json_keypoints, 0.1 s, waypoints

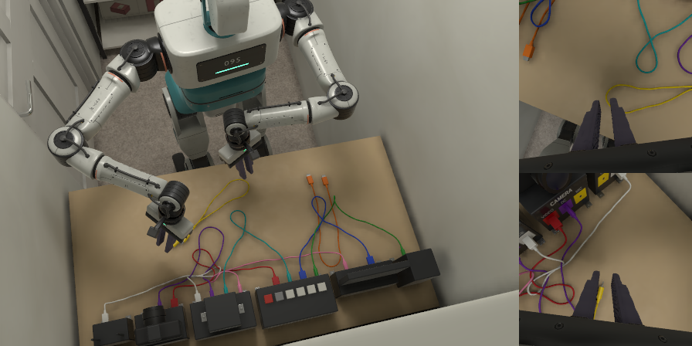R 507 -344 915, 17 -29 -94, -86 -52 0, 22. L 369 -33 895, 22 7 -97, 36 -93 1, 18. Base. Camera 867 -264 2255, -33 18 -93, 37 93 5
{"right": {"points": [486.5, -309.4, 1027.8, 525.0, -332.9, 914.6, 489.2, -354.6, 914.7]}, "left": {"points": [342.7, -42.4, 1011.5, 375.6, -51.1, 894.9, 361.9, -15.8, 894.5]}, "base": [0.0, 0.0, 0.000]}

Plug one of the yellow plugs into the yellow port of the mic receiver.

{"right": {"points": [475.4, -273.8, 1019.2, 507.8, -301.0, 905.2, 471.9, -316.1, 905.3]}, "left": {"points": [341.9, -42.5, 1010.2, 375.7, -50.7, 893.9, 362.3, -15.3, 893.6]}}
